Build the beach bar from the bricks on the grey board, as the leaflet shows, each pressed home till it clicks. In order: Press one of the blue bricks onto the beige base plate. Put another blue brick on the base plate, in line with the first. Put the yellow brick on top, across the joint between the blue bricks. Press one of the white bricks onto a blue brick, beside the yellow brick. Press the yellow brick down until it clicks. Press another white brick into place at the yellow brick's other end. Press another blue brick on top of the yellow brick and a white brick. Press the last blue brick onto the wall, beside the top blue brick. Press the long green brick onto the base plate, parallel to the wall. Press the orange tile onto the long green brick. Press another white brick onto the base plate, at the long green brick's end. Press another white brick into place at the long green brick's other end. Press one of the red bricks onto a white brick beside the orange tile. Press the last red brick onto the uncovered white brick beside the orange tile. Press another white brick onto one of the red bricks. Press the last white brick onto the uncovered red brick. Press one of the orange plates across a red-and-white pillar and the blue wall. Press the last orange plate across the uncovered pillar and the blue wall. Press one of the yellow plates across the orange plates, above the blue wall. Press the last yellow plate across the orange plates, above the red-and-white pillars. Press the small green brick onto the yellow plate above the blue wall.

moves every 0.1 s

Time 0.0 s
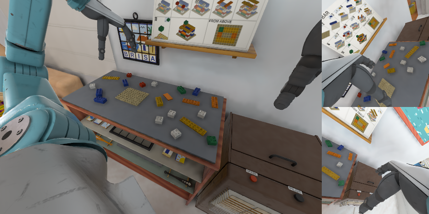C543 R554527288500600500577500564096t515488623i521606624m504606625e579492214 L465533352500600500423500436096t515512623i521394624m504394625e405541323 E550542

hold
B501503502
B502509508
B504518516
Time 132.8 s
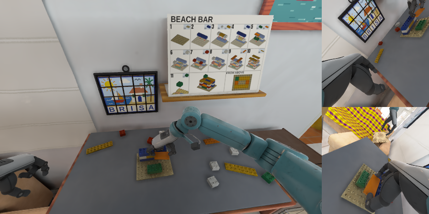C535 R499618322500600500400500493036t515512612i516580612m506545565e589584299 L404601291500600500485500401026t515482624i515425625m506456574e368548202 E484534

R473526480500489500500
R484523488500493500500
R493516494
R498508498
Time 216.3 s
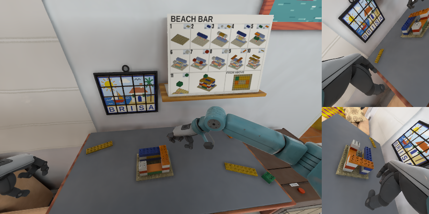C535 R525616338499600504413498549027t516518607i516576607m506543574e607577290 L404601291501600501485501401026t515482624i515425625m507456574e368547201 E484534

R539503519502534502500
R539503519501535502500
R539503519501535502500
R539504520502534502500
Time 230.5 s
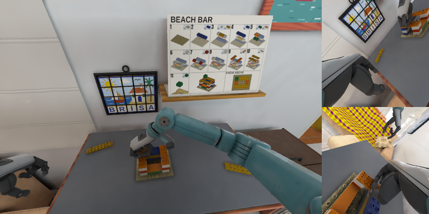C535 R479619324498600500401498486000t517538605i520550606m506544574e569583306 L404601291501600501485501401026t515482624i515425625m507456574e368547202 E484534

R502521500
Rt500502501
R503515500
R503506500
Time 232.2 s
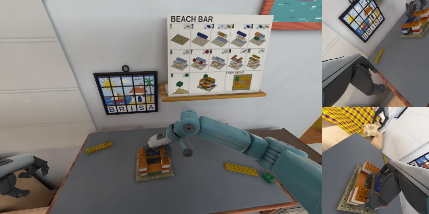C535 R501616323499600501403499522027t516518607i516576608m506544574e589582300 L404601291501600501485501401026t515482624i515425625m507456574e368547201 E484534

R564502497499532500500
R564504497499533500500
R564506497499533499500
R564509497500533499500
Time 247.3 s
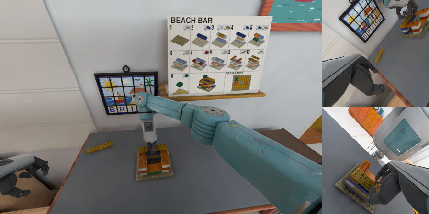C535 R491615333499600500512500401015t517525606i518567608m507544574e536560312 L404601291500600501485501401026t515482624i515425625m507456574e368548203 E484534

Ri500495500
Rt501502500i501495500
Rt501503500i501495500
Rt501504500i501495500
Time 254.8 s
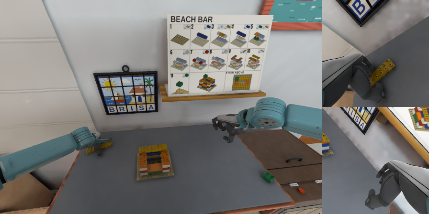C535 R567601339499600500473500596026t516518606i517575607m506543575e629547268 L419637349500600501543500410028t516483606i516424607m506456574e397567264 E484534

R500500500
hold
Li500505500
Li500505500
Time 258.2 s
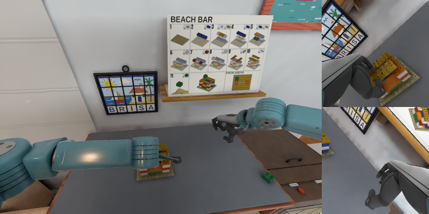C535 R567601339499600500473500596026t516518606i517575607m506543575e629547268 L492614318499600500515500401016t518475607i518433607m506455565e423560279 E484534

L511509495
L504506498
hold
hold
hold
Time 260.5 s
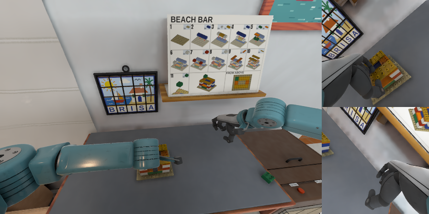C535 R567601339499600500473500596026t516518606i517575607m506543575e629547268 L494619317506600495514495401016t518475606i518432607m506455565e423564278 E484534

Lt499499499i500502499
L500501500t500500501i500501500
L500498500t500501500i500499500
L500495500500500501500t500502500i500498500
L499492500501500502500t500503500i500497500
L499492501503500503500t499504500i499495500m500501502
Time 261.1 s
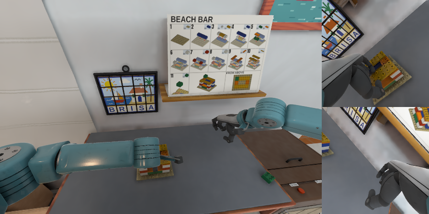C535 R567601339499600500473500596026t516518606i517575607m506543575e629547268 L494617317505600496514495401019t517477606i518431607m506455565e424563279 E484534

L498494501504500504500m500501505
L498496500503500504500m500501507
L499498500502500502500m500500506
Lm500500505
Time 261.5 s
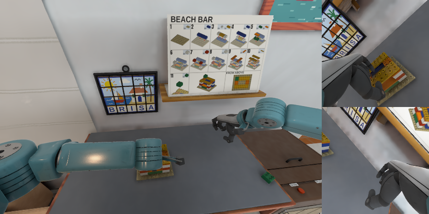C535 R567601339499600500473500596026t516518606i517575607m506543575e629547268 L493615318500600500515500401023t517480607i517427608m506456571e424561279 E484534

hold
hold
L500501500t501495500i501505500
hold
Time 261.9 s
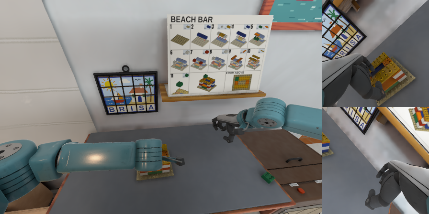C535 R567601339499600500473500596026t516518606i517575607m506543575e629547268 L493615318500600500514500401020t517478607i517429608m506456574e424562279 E484534

L500501500i500505500
Lt500497500i500505500
Li500505500
Li501505500
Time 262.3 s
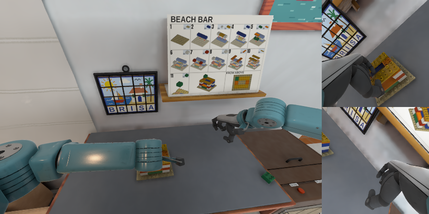C535 R567601339499600500473500596026t516518606i517575607m506543575e629547268 L493615318500600500514500401013t517474607i517435608m506456574e424562279 E484534

Lt500498500i500505500
Lt500497500i500505500
Lt500496500i500505500
Lt501496500i501505500
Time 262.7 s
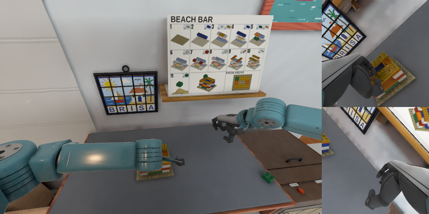C535 R567601339499600500473500596026t516518606i517575607m506543575e629547268 L493615318500600500514500401008t517471607i518440608m506456574e424562279 E484534

Lt501496500i501505500
Lt501496500i501505500
L500503500t500496500i500505500
L500506500t499496500i500505500
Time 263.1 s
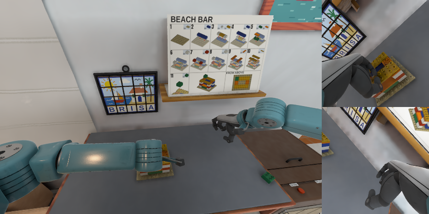C535 R567601339499600500473500596026t516518606i517575607m506543575e629547268 L493616318500600500514500401000t518466607i519446608m506456574e424562279 E484534

L500510500e501501500
L500513499t500497500
L500517499t500497500
L499521499
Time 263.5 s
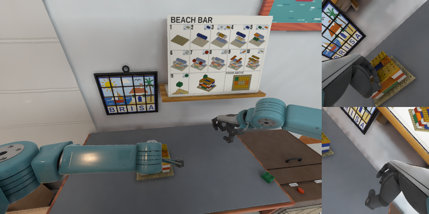C535 R567601339499600500473500596026t516518606i517575607m506543575e629547268 L493618319501600502515502401000t517462605i520450606m506456574e425563280 E484534

L500519498t501498501
L500517498t501498502
L500509498
L500502498
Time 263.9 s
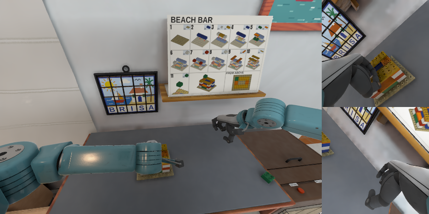C535 R567602339499600500473500596026t516518606i517575607m506543575e629547268 L493618319501600501515501401000t517461605i520449606m506456574e424563279 E484534

L500501498t501497501
Lt501496500
Lt501494497i501505498m500500499
Lt502488492i502511493m500500497
Lt503484488i504515489
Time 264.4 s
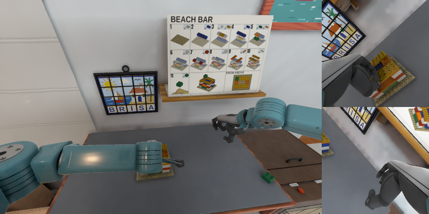C535 R567601339499600500473500596026t516518606i517575607m506543575e629547268 L493617318500600501515501401000t517459606i520449607m506456572e425562279 E484534

Rt500500501i499501502 Lt503484489m500500497
Rt501496508i498507510 L500502499i503515490m500500497
Rt501486516i498519517 Lm500500497
Rt500476516i499525514 Lm500500497
Rt497474509i501519507 Lm500500497
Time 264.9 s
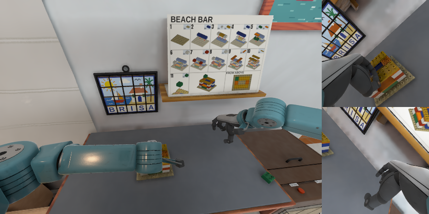C535 R567601339499600500473500596048t517506621i514593624m506543575e629547268 L493617318500600501514501401000t517459606i519449607m507456568e425562279 E484534

Rt500482502 Lt503485490i504514490m500500497
Rt499492499i501505499 Lt503486489m500500497
Rt500497499 Li504513490m500500497
Lm500499498
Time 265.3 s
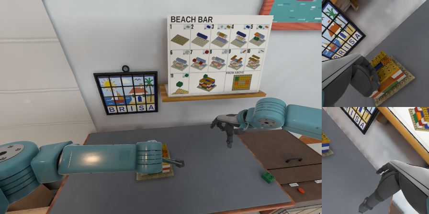C535 R567601339499600500473500596070t516488623i515603624m506543575e629547268 L493617318500600501514501401000t517459606i519449607m507456565e425562279 E484534

Lt502489491i503510492m500499497
Lt501493494i502507495
Lt501497497i502503498
L499499499t501500498i501498499m500501500
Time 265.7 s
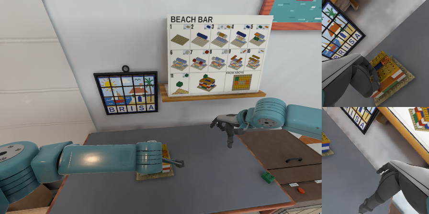C535 R567601339499600500473500596072t515488623i515605624m506543575e629547268 L493617318500600501514501401000t517460605i520450606m507455562e425563279 E484534

L498495499t500509499i499485502m500501505
L491488498500501500500t498522502i497477503m500502510
L479483494500502500500i497476502m500501508
L463482490500503500500i497485500m499500506e461485489
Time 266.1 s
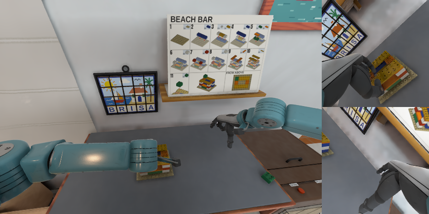C535 R567601339499600500473500596072t515488623i515605624m506543575e629547268 L489613316500600500513500401019t516477606i518429609m507457570e420560278 E484534

L449482486500505500500t499506500m499499504e447483480
L440483482500506500500t500502500i499499500e439483469
L437483481499506500500
L436485480499506501500i500501500
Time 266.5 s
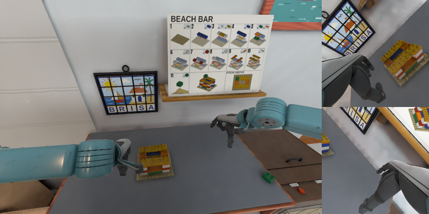C535 R567601339499600500473500596072t515488623i515605624m506543575e630547268 L466606310501600501505501400028t516482607i517423608m506456574e396553266 E484534

L435486481499506501500
L435488481500506500500t500499500e450487434
L434490481500506500500i500501500e457488427
L434493480499506500500e467491424
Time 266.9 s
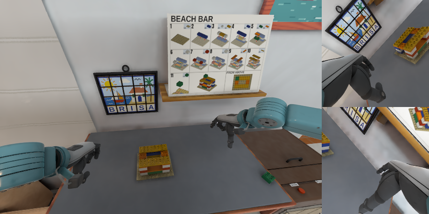C535 R567601339499600500473500596072t515488623i515605624m506543575e630547268 L439600302500600501496501400027t516482607i517424608m506456574e374549239 E484534

L434496480499506500500e477494424
L436500482500506500500
L440503483500505501500
L452503486500504501500
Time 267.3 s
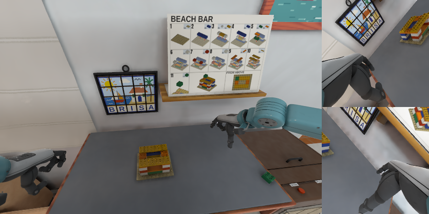C535 R567601339499600500473500596072t515488623i515605624m506543575e630547268 L413600294500600501488501401026t516482606i517425608m506456574e368547210 E484534

L467503490499503500500
L483502495499502500500
L493501499
hold
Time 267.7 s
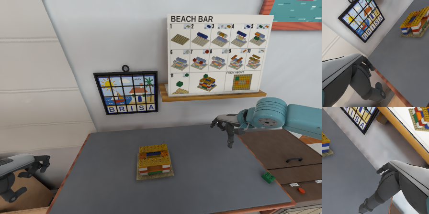C535 R567601339499600500473500596072t515488623i515605624m506543575e629547268 L404601291501600500485500401026t516482606i517425608m506456574e368547202 E484534

L500500500
hold
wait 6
R499500500
R498500500500499499500
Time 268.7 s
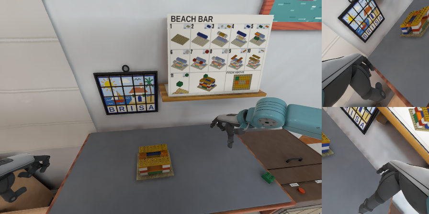C535 R567601339499600500473500596072t515488623i515605624m506543575e629547268 L403601291500600500485500401026t516482606i517425608m506456574e368547202 E484534

R498499501
R497499501500499499500
R496499501500499500500
R496499500501498500500
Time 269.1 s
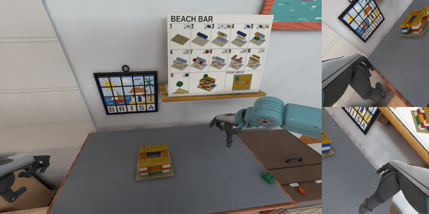C535 R566601339501600500471500596072t515488623i515605624m506543575e629547269 L403601291500600500485500401026t516482606i517425608m506456574e368547202 E484534

R496499500
R496500500500499499500
R496500501e498504503
R497500501500499500500e498504502
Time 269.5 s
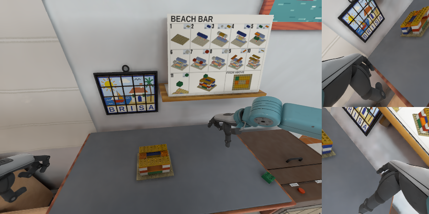C535 R564600339501600501470500595072t515488623i515605624m506543575e628548270 L404601291500600500485500401026t516482606i517425608m506456574e368547202 E484534

R497500500e499503500
R499500499e499502499
Re500502498
R502501499500501501500
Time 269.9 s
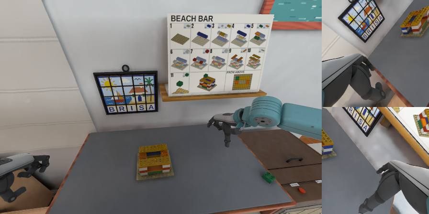C535 R563600339501600501469500595072t515488623i515605624m506543575e628549270 L404600291500600500485500401026t516482606i517425608m506456574e368547202 E484534

R503500500
R504500500500501500500e501498496
R504500499499502500500e500499497
R505501499
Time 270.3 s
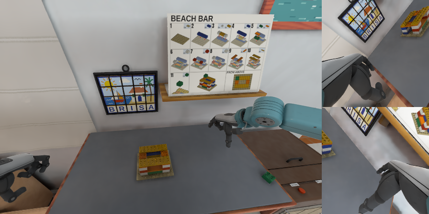C535 R565600339500600500471500596072t515488623i515605624m506543575e629548269 L404600291500600500485500401026t516482606i517425608m506456574e368547202 E484534

R504500499500501500500
R503500500e500497498
R502500500500501500500e500498499
Re500499500
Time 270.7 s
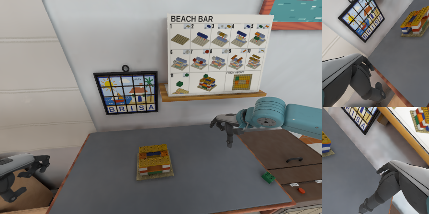C535 R566601339500600500472500596072t515488623i515605624m506543575e629547268 L403601291500600500485500401026t516482606i517425608m506456574e368547202 E484534

Re500500500
Re500500500
Re500500500
Re500500500
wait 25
R505501497500504500500t500509502i500490502
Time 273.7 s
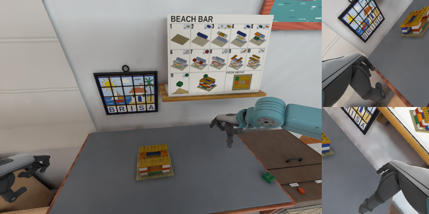C535 R566601339500600500472500596072t515488623i515605624m506543575e629547268 L403601291500600500485500401026t516482606i517425608m506456574e368547202 E484534

R511503493500509500500t500514502i500485502
R520505487500516500500t500516501i500483501
R527507482500523500500t500512500i500487500
R534510479500528500500t500510500i500489500
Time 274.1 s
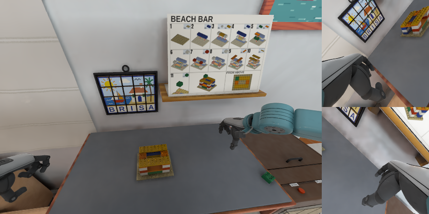C535 R572602335500600500489500599049t515502625i515589625m506543575e631540263 L403601291500600500485500401026t516482606i517425608m506456574e368547202 E484534

R537512477500531500500i500494500
R539515476500533500500t500506500i500496500
R539517476500533500500
R539520476500533500500t500503500
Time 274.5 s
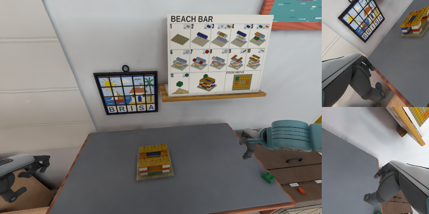C535 R590609324500600500539500592037t515511625i515581625m506543575e631532256 L403601291500600500485500401026t516482606i517425608m506456574e368547202 E484534

R539522475500533500500t500501500i500497500
R538524476499533500500t500509499i500489499m500500498
R538525477499532500500t500499500i500499500m500500499
R533525479500528500500t500501500i500503500m501500500
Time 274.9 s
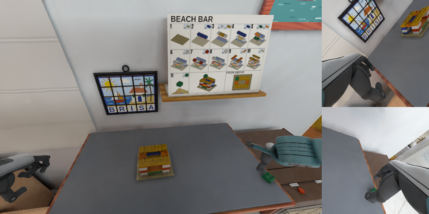C535 R604617315499600500572500569029t515515624i515575625m506543574e631530255 L403601291500600500485500401026t516482606i517425608m506456574e368547202 E484534

R527521482500523499500t500497500m500500501
R518515489500515500500
R510510494500509500500
R504505497
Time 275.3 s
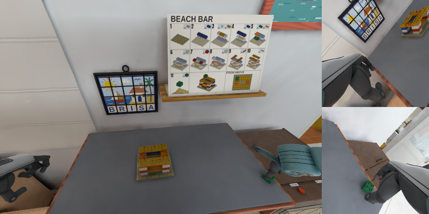C535 R614625309499600501590500544034t515513624i515580625m506543574e632532256 L403601291500600500485500401026t516482606i517425608m506456574e368547202 E484534

hold
hold
hold
R499504501t500506500i500495500
R499509502
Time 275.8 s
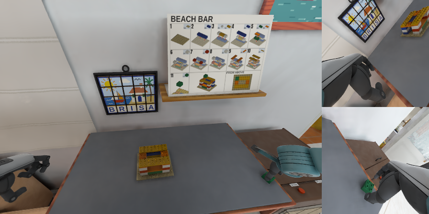C535 R614626308500600500590500544033t515514624i515580625m506543574e632533256 L403601291500600500485500401026t516482606i517425608m506456574e368547202 E484534

R500511501t500506500
R500510501t500504500i500496500
R500507500t500503500i500496500
R500505500t500503500i500496500
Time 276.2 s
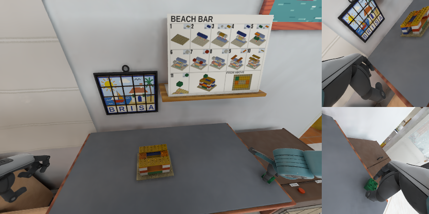C535 R614630309500600500590500544024t515520624i516574625m506543574e632536258 L403601291500600500485500401026t516482606i517425608m506456574e368547202 E484534

Rt500503500i500496500
Rt500504500i500496500
Ri500496500
Rt499504500i499496500
